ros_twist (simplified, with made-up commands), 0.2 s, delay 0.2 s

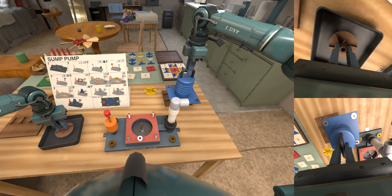R 576 -235 251, 0 2 -100, -100 0 0, 12. L 460 379 41, 1 0 -100, 25 -97 1, 21. Base. Camera 113 -7 546, 71 -6 -70, -8 -100 0

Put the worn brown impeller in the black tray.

right_twist: {linear: {x: 0.000, y: 0.000, z: 0.000}, angular: {x: 0.00, y: 0.00, z: 0.00}}
right_gripper: {position: 0.000}
left_twist: {linear: {x: -0.001, y: -0.001, z: -0.003}, angular: {x: 0.00, y: 0.00, z: 0.00}}
left_gripper: {position: 0.012}
cmd_vel: {linear: {x: 0.000, y: 0.000}, angular: {z: 0.00}}
